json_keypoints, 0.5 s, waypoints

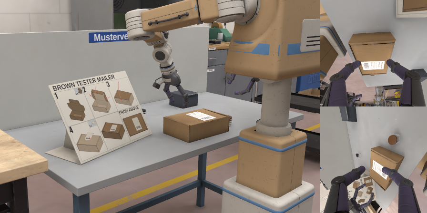R 313 -157 200, 68 28 -68, -70 -2 -71, 40, tips 0 -28 146, 0 28 147. L 390 110 159, 2 -42 -91, 100 -3 3, 62, tips 0 40 146, 0 -39 147. Base. Camera -740 1231 548, 72 -65 -25, -67 -75 2
{"right": {"points": [231.8, -190.5, 282.0, 334.2, -156.6, 221.5, 292.3, -157.9, 179.1], "thumb": [0.0, -28.4, 146.1], "index": [0.0, 27.9, 146.6]}, "left": {"points": [387.5, 160.3, 267.5, 430.6, 108.5, 160.1, 348.5, 111.1, 157.3], "thumb": [0.0, 39.6, 146.2], "index": [0.0, -39.2, 147.0]}, "base": [0.0, 0.0, 0.000]}

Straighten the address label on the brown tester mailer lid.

{"right": {"points": [232.1, -191.0, 281.7, 334.7, -157.2, 221.3, 292.5, -158.5, 178.7], "thumb": [0.0, -28.2, 145.9], "index": [0.0, 28.5, 146.5]}, "left": {"points": [388.4, 161.4, 268.4, 431.0, 109.7, 160.6, 348.9, 112.6, 158.2], "index": [0.0, -39.4, 146.6]}, "base": [0.0, 0.1, 0.000]}
